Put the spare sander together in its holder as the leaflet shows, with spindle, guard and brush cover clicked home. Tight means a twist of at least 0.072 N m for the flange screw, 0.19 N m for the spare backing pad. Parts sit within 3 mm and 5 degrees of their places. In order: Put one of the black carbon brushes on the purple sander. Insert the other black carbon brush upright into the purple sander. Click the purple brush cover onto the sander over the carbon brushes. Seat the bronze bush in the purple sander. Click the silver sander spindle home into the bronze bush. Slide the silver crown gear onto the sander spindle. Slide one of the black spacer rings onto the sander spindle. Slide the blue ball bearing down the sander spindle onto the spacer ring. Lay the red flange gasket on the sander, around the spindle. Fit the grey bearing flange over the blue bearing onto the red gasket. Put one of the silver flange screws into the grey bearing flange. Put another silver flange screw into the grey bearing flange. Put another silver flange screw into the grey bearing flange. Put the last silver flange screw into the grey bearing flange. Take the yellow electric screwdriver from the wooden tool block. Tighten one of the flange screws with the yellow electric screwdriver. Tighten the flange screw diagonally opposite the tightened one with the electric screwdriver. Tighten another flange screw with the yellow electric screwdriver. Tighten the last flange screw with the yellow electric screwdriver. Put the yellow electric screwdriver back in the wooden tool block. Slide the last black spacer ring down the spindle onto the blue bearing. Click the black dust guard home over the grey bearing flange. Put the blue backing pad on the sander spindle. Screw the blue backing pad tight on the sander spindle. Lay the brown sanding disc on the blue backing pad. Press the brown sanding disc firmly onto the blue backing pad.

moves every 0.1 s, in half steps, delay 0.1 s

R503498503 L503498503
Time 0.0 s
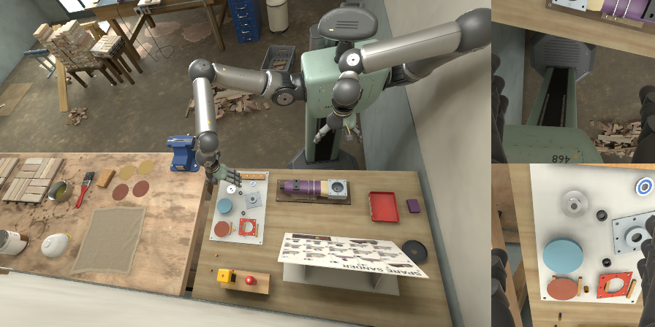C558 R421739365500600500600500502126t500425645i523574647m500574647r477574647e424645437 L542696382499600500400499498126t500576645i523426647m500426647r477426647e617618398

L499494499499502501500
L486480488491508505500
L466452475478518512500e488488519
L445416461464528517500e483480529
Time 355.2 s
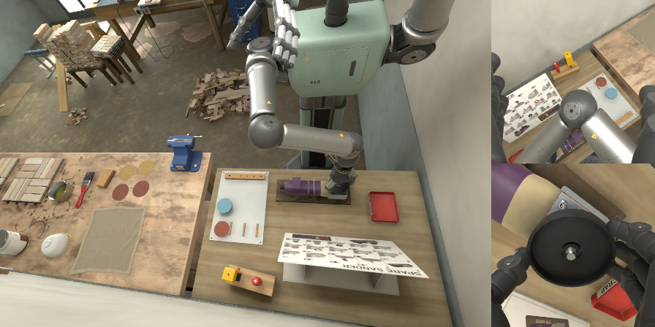C558 R546748357501600500583499555075t500452644i523539646m500545646r477538647e482638355 L487577362453561436427514567126t500576645i523426647m500426647r477426647e588559406

hold
hold
R500498503
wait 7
Rt500534494i500482497m500482498r500482497
Rt500513500i500493500m500493500r500493500
Rt500499500i500501500m500501500r500501500
hold
Rm500501500r500501500
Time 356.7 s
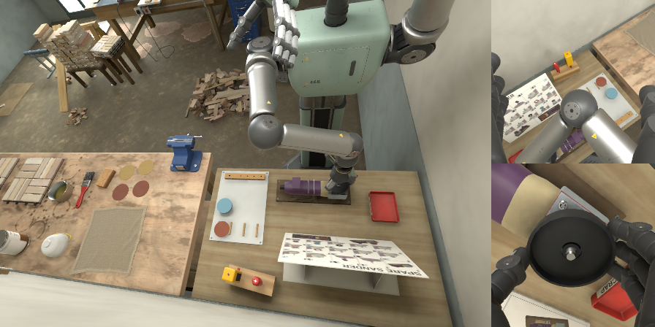C558 R546748357502600500583499555079t500449644i523541647m500546646r477540647e482638355 L487577362453561436427515567126t500576645i523426647m500426647r477426647e588559406

Rt500499500i500501500
Rt500498500i500502500m500502500r500502500
Rt500495500i500508500m500506500r500508500
Rt500491500i500514500m500510500r500516499
Rt500494501i500512500m500507500r500513500
Rt500498501i500507500m500503500r500507500
Rt500502501
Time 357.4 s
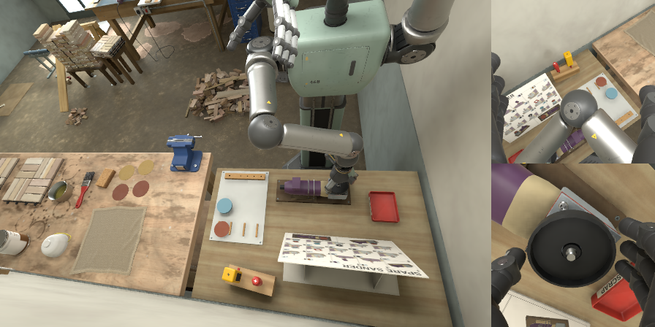C558 R545748358501600500583499555092t500444644i523550647m500553647r477550647e482638355 L487577362453561436427515567126t500576645i523426647m500426647r477426647e588559406

R501496501m500499500
R501478501
R499460501499500501500
R482460501
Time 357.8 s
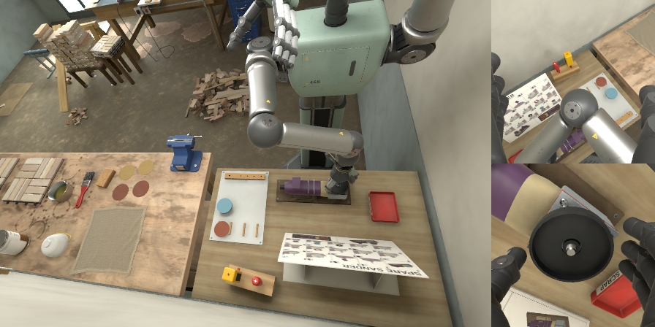C558 R546745357501600500583499555092t500444645i523554647m500554647r477554647e481637355 L487577362453561436427515567126t500576645i523426647m500426647r477426647e588559406

R458472498
R427484497500498500500
R397490495e403480516
R381492493500498500500e387478526
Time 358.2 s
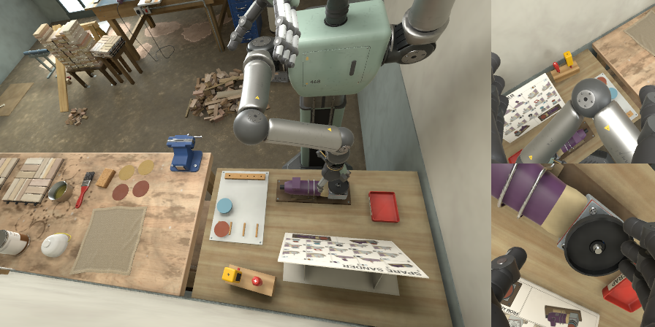C558 R534740356501600499583500556092t500444645i523554647m500554647r477554647e472632356 L487577362453561436427514567126t500576645i523426647m500426647r477426647e588559406

R377494494e390484534
R381496496501498501500e395488540
R381498493e399490547
R384500493501498501500e405492553
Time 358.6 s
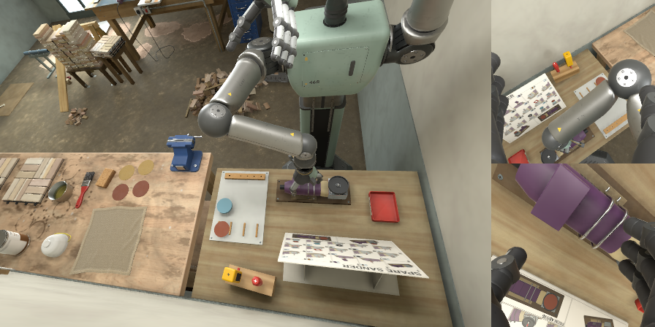C558 R510739355501600499582500557092t500444645i523554647m500554647r477554647e448628363 L486577362453561436427515567126t500576645i523426647m500426647r477426647e588559406

R381500493501496501500
R384500493e405518569
R381504493500498500500e409526576
R380506494499498501500e416532580
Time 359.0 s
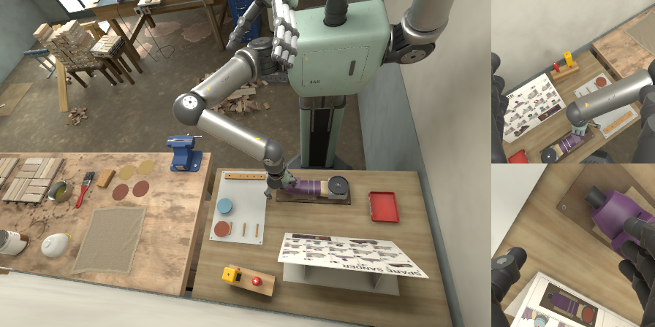C558 R484739352501600500581499559092t500444645i523554647m500554647r477554647e426628377 L487577362453561436427515567126t500576645i523426647m500426647r477426647e588559406

R383504494499496501500e432526577
R381506493
R386508491501498501500e452526569
R384512493500498503500e461528564
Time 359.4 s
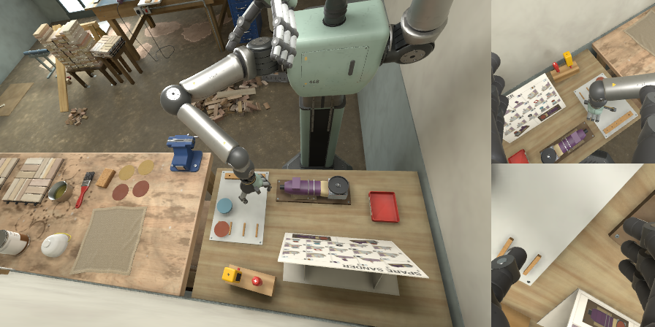C558 R454741350501600500580499560092t500444645i523554647m500554647r477554647e410633394 L486577362453561436427515567126t500576645i523426647m500426647r477426647e588559406

R381516493500498503500e471516551
R384520493e479514542
R393528493500498500500e483524532
R412536497
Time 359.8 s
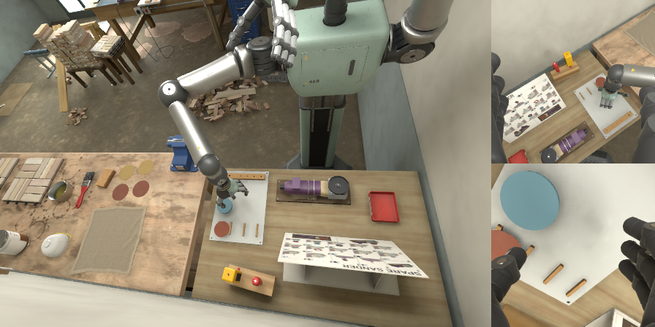C558 R428746348501600500579499561092t500444645i523554647m500554647r477554647e403638406 L487577362453561436427515567126t500576645i523426647m500426647r477426647e588558405

R436538496499498501500
R463534499
R486524499
R499512501
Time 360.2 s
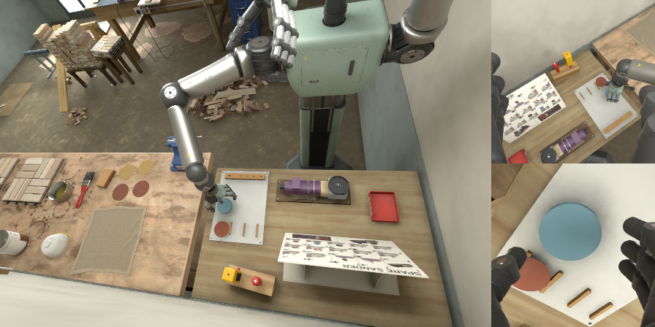C558 R416754347501600500578499562092t500444645i523554647m500554647r477554647e402642409 L486577362453561436427515567126t500576645i523426647m500426647r477426647e588559405

R501502501
hold
hold
hold
hold
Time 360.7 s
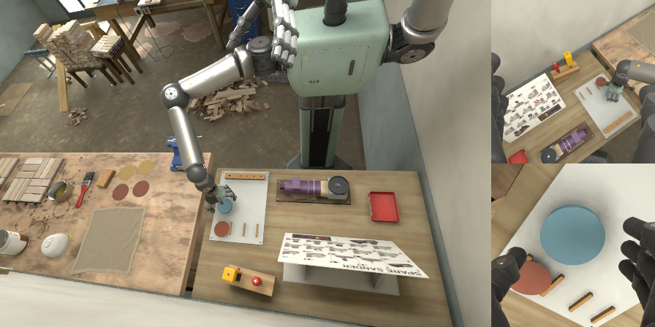C558 R415755347500600500578500562092t500444645i523554647m500554647r477554647e402643408 L487577362453561436427515567126t500576645i523426647m500426647r477426647e588559405

hold
R504496502
hold
R504496502
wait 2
R501510501t500502500i500498500m500497500r500498500
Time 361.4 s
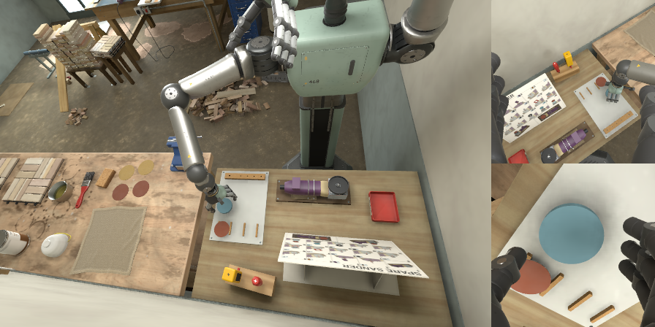C558 R416755347500600500578500562092t500444645i523554647m500554647r477554647e402643408 L487577362453561436427515567126t500576645i523426647m500426647r477426647e588559405

R501522501i500499500m500498500r500499500
R501528501501500501500t500508500i500496500m500496500r500496500
R503528500t500502500i500498500m500499500r500498500
R501524501t500504500i500497500m500497500r500498500
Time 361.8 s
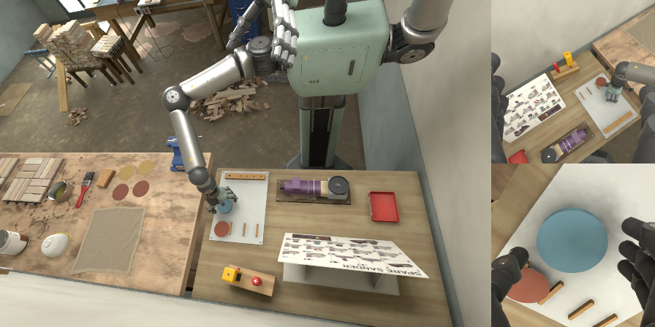C558 R416760347500600500578500562086t500448645i523552647m500552647r477552647e403645407 L487577362453561436427515567126t500576645i523426647m500426647r477426647e588559405

R503516503t500498500i500500499m500501500
R503506503i500501500
R501500501i500501500m500501500
hold
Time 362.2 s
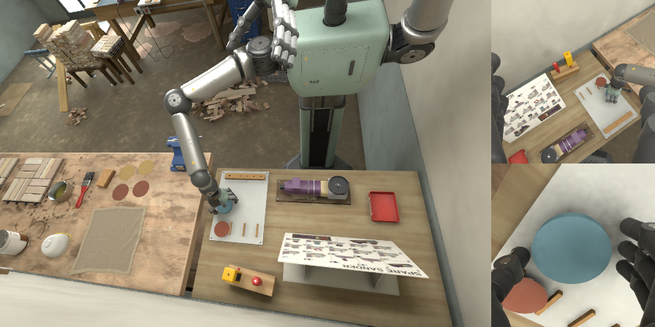C558 R416763347500600500578500562086t500448645i523551646m500551647r477551647e403647405 L487577362453561436427515567126t500576645i523426647m500426647r477426647e588559405

hold
Rt500502500i500498500m500498500r500499500
Rt500505500i500495500m500495500r500495500
Ri500495500
Ri500495500m500495500
Ri500495500m500495500r500495500
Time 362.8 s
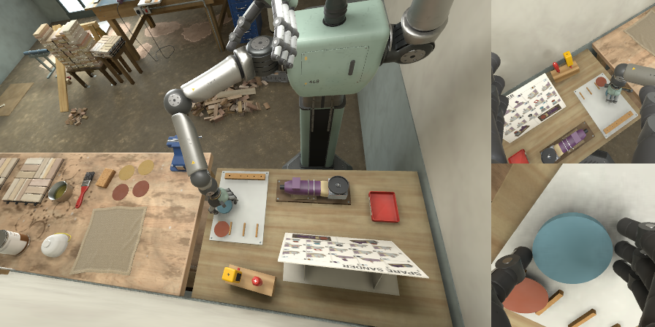C558 R416763347500600500578500562078t500451645i523547647m500546647r477547647e403647405 L487577362453561436427515567126t500576645i523426647m500426647r477426647e588559405

Ri500495500m500495500r500495500
Rt500502500i500495500m500495500
Rt500503500i500495500m500495500r500495500
Rt500504500i500495500m500495500r500495500
Ri500495500m500499500r500495500
Rt500499500i500495500r500495500
Ri500495500r500495500
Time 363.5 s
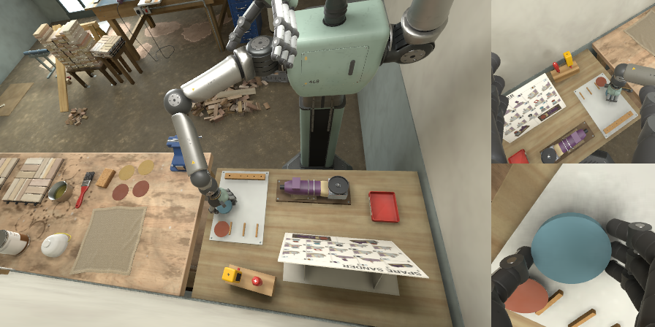C558 R416763347500600500578500562070t500454645i523539647m500541647r477539647e403647405 L487577362453561436427515567126t500576645i523426647m500426647r477426647e588559405

Ri500495500r500495500
Ri500495500r500495500
Ri500499500r500495500
Rt500502500i500499500m500499500r500499500
Rt500509499i500496499m500495500r500496499
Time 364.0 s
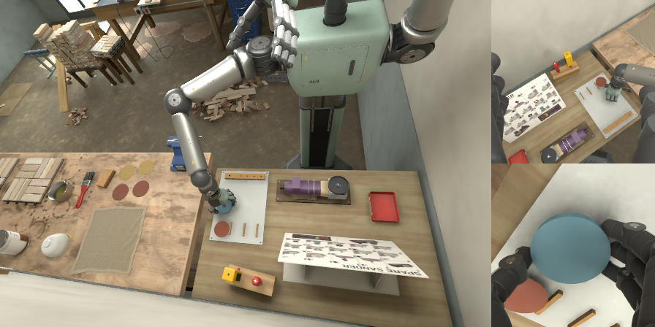C558 R416763347500600500578500562072t500452645i523535647m500542647r477534647e403647405 L487577362453561436427515567126t500576645i523426647m500426647r477426647e588559405

Rt500516498i500492498m500492499r500493498
Rt500518498i500491498m500491499r500491498
Rt500518498i500489498m500490499r500489498
Rm500490499
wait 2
R501474501
R506452500500498500500
R521438497500484500500
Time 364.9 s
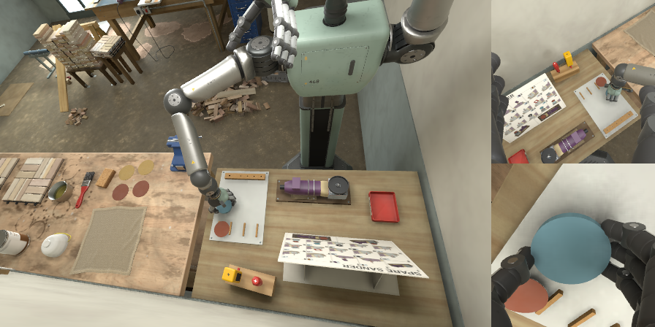C558 R416762347500600500578500562067t500455645i523534646m500540646r477533646e403646406 L487577362453561436427515567126t500576645i523426647m500426647r477426647e588559405

R543436493500468500500
R566446488500450500500e511470479
R581460487500438500500
R587470488500434500500
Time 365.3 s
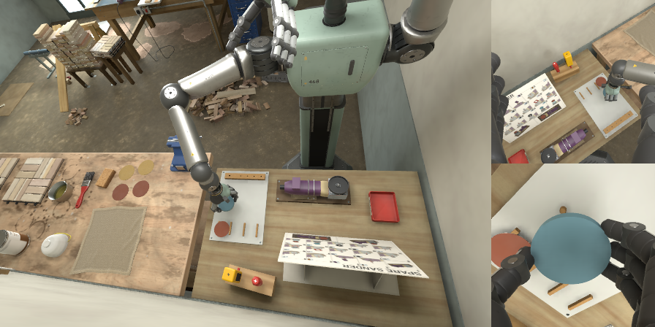C558 R424749345500600500562500579067t500455645i523533646m500540646r477533646e403640406 L486577362453561436427515567126t500576645i523426647m500426647r477426647e588559406

R585476489500430500500
R578480493500430500500
R575482496500430500500
R575484499500428500500e527482459
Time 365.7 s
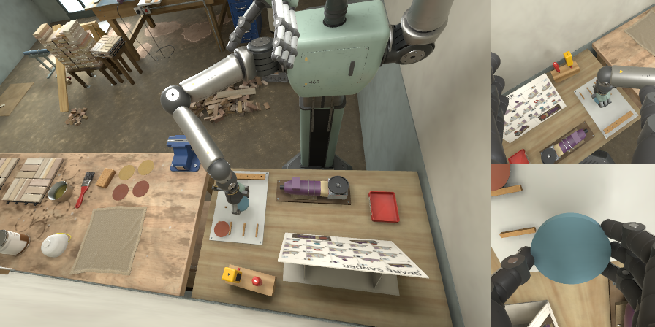C558 R440744342500600499521501598067t500455645i523533646m500540646r477533646e407637398 L487577362453561436427515567126t500576645i523426647m500426647r477426647e588559406

R574486500500428500500e531482457
R574488500500428500500e534484457
R571488500501426499500
R569488501501426499500
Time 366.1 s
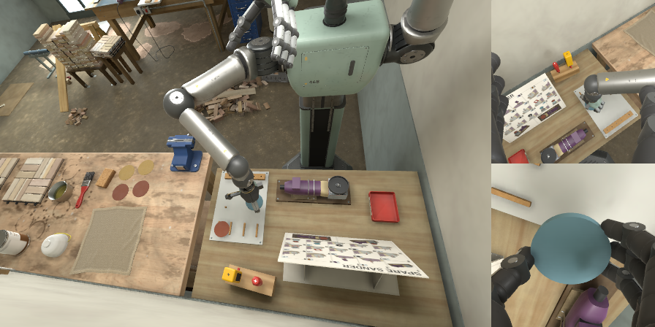C558 R457742342500600499461500592067t500455645i523533646m500540646r477533646e414633389 L487577362453561436427515567126t500576645i523426647m500426647r477426647e588559406

R569490504500428500500
R568490505500428500500
R568490505500426500500
R568490505500426500500e544482462
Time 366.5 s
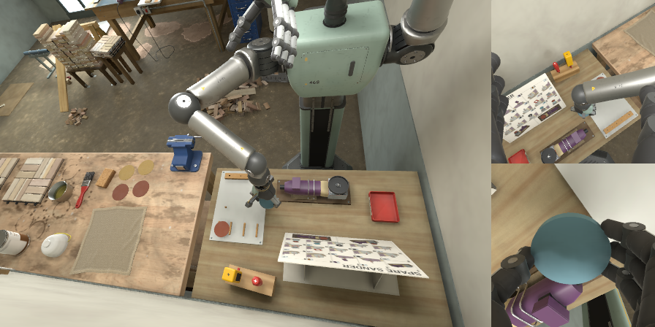C558 R472740342500600500418500558067t500455645i523533646m500540646r477533646e421631381 L487577362454561436427515567126t500576645i523426647m500426647r477426647e588559406

R566490507500428500500
R566492510499430499500
R568492511499428499500
R570492511500426500500
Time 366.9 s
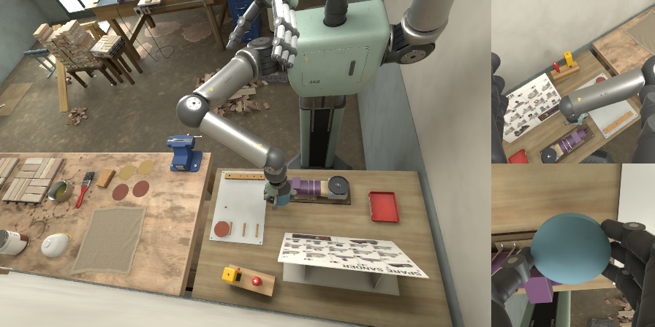C558 R486738343500600499400500506067t500455645i523533646m500540646r477533646e430627373 L487577362453561436427515567126t500576645i523426647m500426647r477426647e588559406

R572492513500426500500
R573492514500428500500e559482470
R573492514500428500500
R573492517500428500500
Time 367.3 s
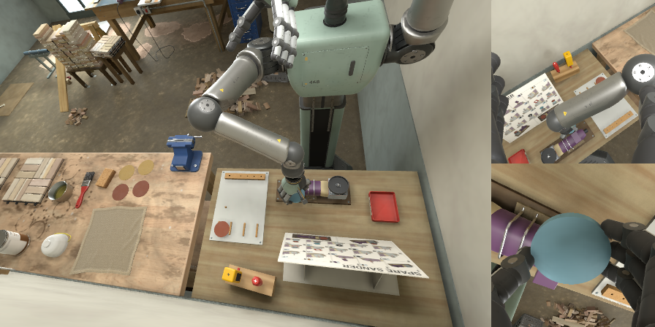C558 R501737346501600499412500452067t500455645i523533646m500540646r477533646e442624366 L487577362454561436427515567126t500576645i523426647m500426647r477426647e588559406

R579492520500428500500
R581494523500432500500
R587494526500432500500
R584494529500438500500
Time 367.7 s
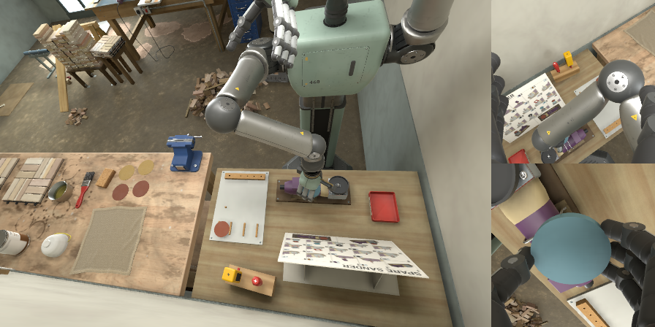C558 R515736349500600499444500417067t500455645i523533646m500540646r477533646e457622361 L487577362454561436427515567126t500576645i523426647m500426647r477426647e588559406

R580496530500446500500
R564498525500460500500
R546500520500474500500
R522502512500488500500
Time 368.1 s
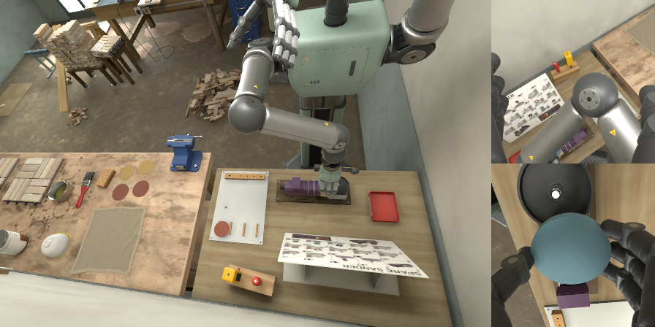C558 R534735356500600500488500401067t500455645i523533646m500540646r477533646e473621358 L487577362453561436427515567126t500576645i523426647m500426647r477426647e588559406

hold
R500498503
hold
hold
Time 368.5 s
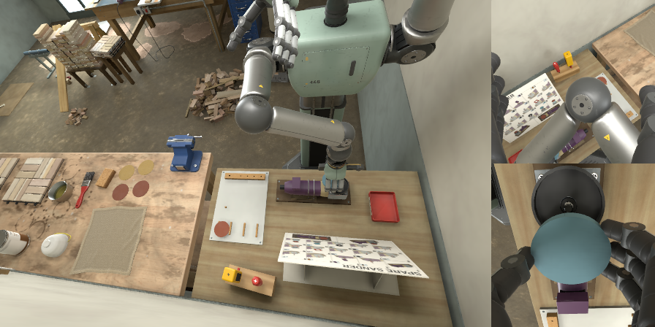C558 R537736357500600500493500400067t500455645i523533646m500540646r477533646e476621357 L487577362453561436427515567126t500576645i523426647m500426647r477426647e588559406

hold
hold
R499500501
hold
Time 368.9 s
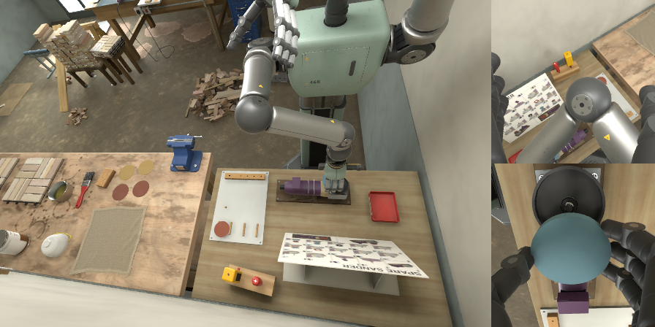C558 R537736357500600500493500400067t500455645i523533646m500540646r477533646e476621357 L487577362453561436427515567126t500576645i523426647m500426647r477426647e588559406

hold
hold
hold
R521504502
R541510500
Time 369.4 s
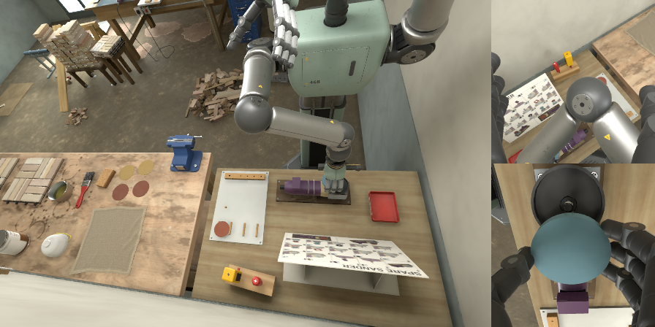C558 R537736357500600500493500400067t500455645i523533646m500540646r477533646e476621357 L487577362453561436427515567126t500576645i523426647m500426647r477426647e588559406

R541514500501498501500
R531516501
R515510502500500500500
R504502502
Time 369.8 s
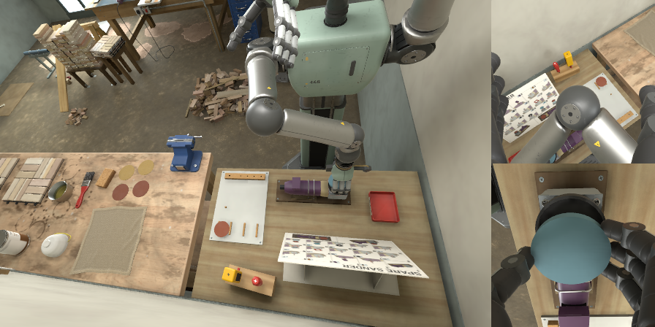C558 R545739357500600501494501400067t500455645i523533646m500540646r477533646e484625356 L487577362453561436427515567126t500576645i523426647m500426647r477426647e588559406

hold
hold
hold
hold
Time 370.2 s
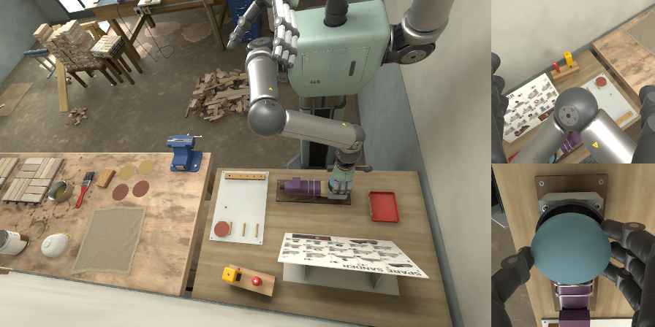C558 R545739357500600501494501400067t500455645i523533646m500540646r477533646e484625356 L487577362453561436427515567126t500576645i523426647m500426647r477426647e588559406

R501500501
R500504503
R500506503
R500504503
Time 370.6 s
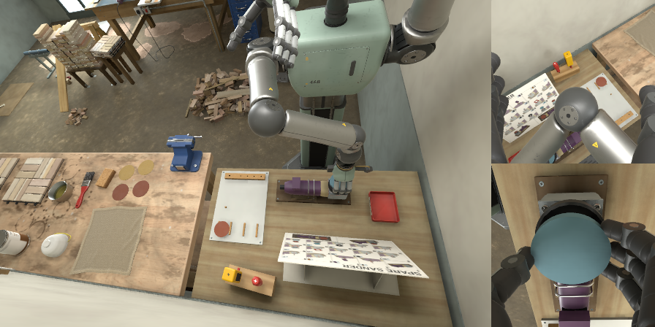C558 R545740357500600501494501400067t500455645i523533646m500540646r477533646e484625356 L487577362453561436427515567126t500576645i523426647m500426647r477426647e588559406

R501502501
R501504501
hold
R500502503
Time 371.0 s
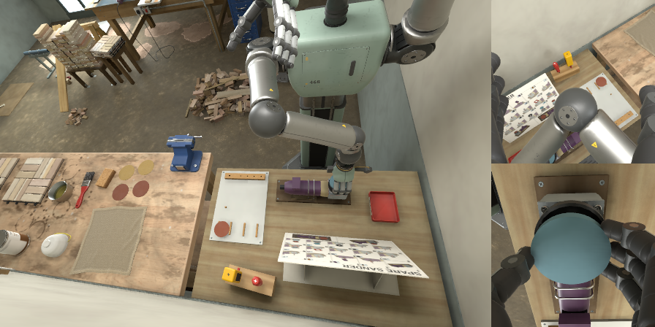C558 R545741357500600501494501400067t500455645i523533646m500540646r477533646e485626356 L487577362453561436427515567126t500576645i523426647m500426647r477426647e588559406

R500498503
hold
hold
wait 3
R500498503500546500500
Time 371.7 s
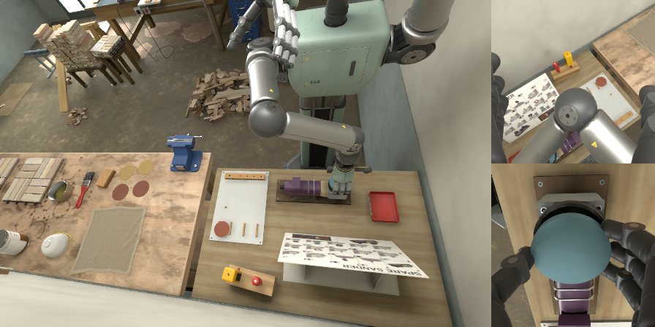C558 R545742357500600501494501400067t500455645i523533646m500540646r477533647e485626356 L487577362453561436427515567126t500576645i523426647m500426647r477426647e588559406

R500498503500592500500
R498498504500610500500
R498500504500610500500
R500498506499612501500
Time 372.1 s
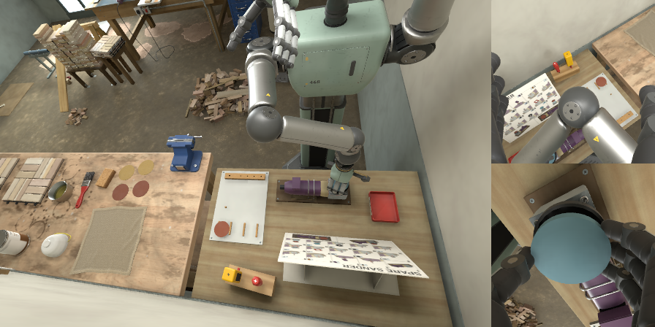C558 R545742357501600501444501417067t500455645i523533646m500540646r477533647e481631355 L487577362453561436427515567126t500576645i523426647m500426647r477426647e588559406

R500498506499612501500
R501500504499612501500
R501500504499610501500
R501498504499608501500e499508499
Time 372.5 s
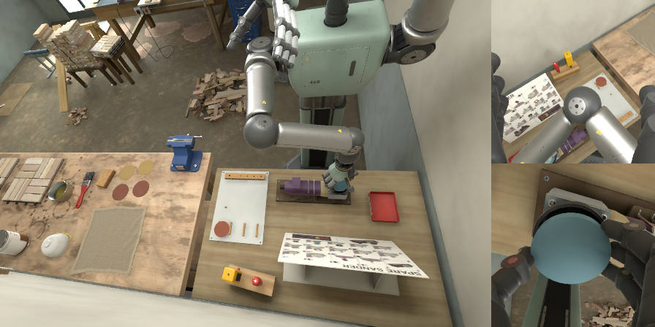C558 R545742357501600500403501477067t500455645i523533646m500540646r477533647e479638355 L487577362453561436427514567126t500576645i523426647m500426647r477426647e588559406

R501500504500610500500e503494500
R501500504499612501500
R501498504499610501500e506500500
R501498504500610500500e504500502
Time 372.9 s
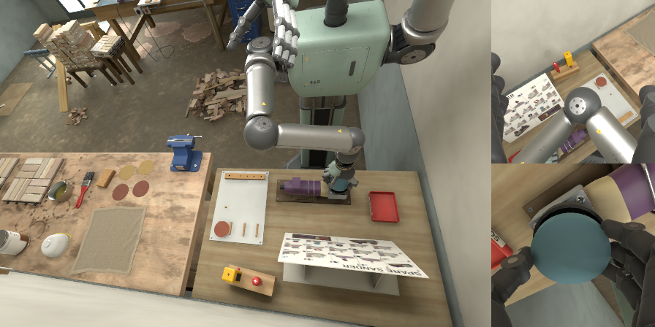C558 R545742358500600499423500564067t500455645i523533646m500540646r477533646e478640355 L487577362453561436427515567126t500576645i523426647m500426647r477426647e588559406

R503500503500610500500e508490500
R503498503499612501500
R503498503499610501500e506502500
R501500501500610500500e503494500
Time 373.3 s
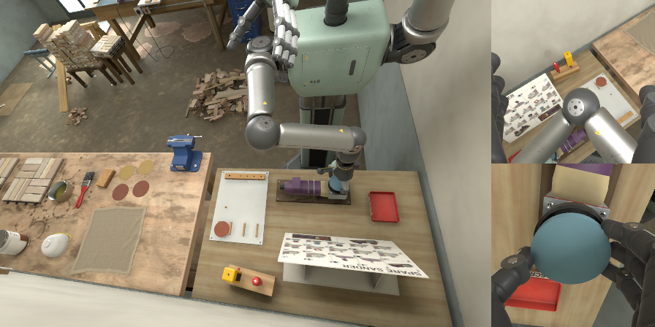C558 R545742358499600499496501600067t500455645i523533646m500540646r477533646e480639355 L487577362453561436427515567126t500576645i523426647m500426647r477426647e588558406

R501498501500610500500e500500500
R501498501500610500500e504498502
R501500501499610501500
R501500501499610501500e503500500
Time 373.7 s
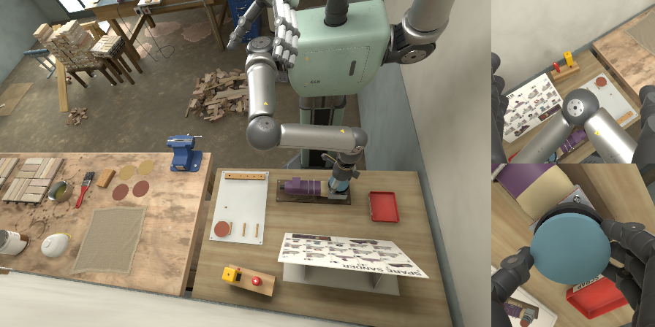C558 R546742357499600501570500571067t500455645i523533646m500540646r477533646e480639355 L487577362453561436427514567126t500576645i523426647m500426647r477426647e588559406

R499498501500610500500e499498501
R499498501499612501500e497504500
R499500501499612501500e496498498
R499500501499612501500
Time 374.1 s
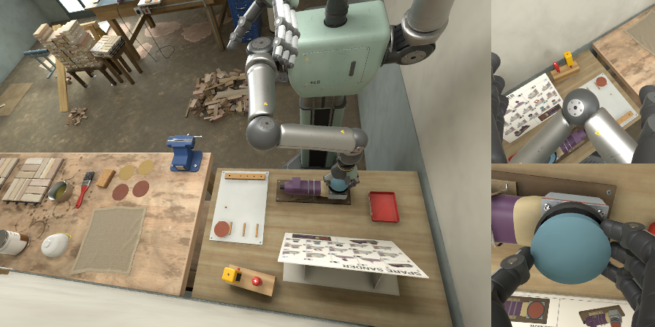C558 R546742357499600501600501496067t500455645i523533646m500540646r477533646e480640355 L487577362453561436427515567126t500576645i523426647m500426647r477426647e588559406

R499498501499610501500e494504500 Le500502497
R497498503500610500500e496498501 Le501502499
R498500504500604500500
R498498504499562501500
